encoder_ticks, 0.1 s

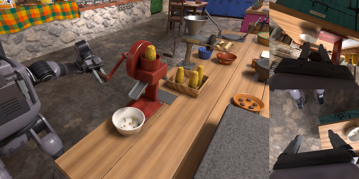R joints 143 1 -101 73 -37 98 -110, 340 22 1130, 0 0 -100, 0 100 0, 94. L joints 142 121 -97 140 91 -87 26, 313 417 1007, 74 -10 -66, 0 99 -15, 32. Torso joints 269. Camera 885 -44 1445, -51 65 -57, 79 61 -1
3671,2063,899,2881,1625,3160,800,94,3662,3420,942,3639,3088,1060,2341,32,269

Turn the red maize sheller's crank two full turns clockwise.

3670,2057,899,2875,1625,3162,799,94,3643,3512,888,3567,3053,1104,2192,0,269
